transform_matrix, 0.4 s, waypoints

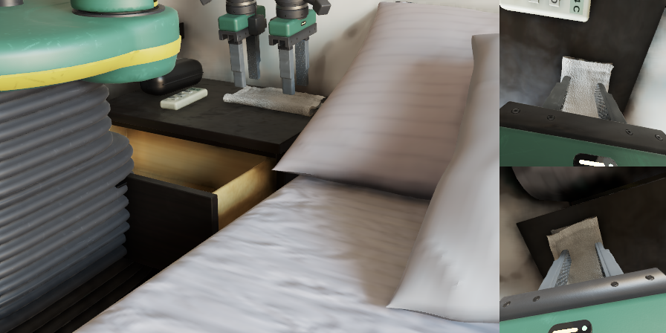R 523 -261 214, 12 -1 -99, -99 8 -12, 44. L 532 -140 213, 12 -1 -99, 99 -8 12, 44. Base. Camera -712 -856 570, 81 46 -37, 49 -87 -1
right matrix: -0.082 -0.990 0.117 0.523 -0.997 0.082 -0.006 -0.261 -0.004 -0.117 -0.993 0.214; gripper: 0.044
left matrix: 0.080 0.990 0.115 0.532 0.997 -0.079 -0.009 -0.140 0.000 0.116 -0.993 0.213; gripper: 0.044
base: 0.000 0.000 0.000

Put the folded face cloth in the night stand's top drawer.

right matrix: -0.083 -0.989 0.120 0.497 -0.997 0.083 -0.007 -0.252 -0.003 -0.120 -0.993 0.211
left matrix: 0.080 0.990 0.120 0.505 0.997 -0.080 -0.007 -0.143 0.002 0.120 -0.993 0.210
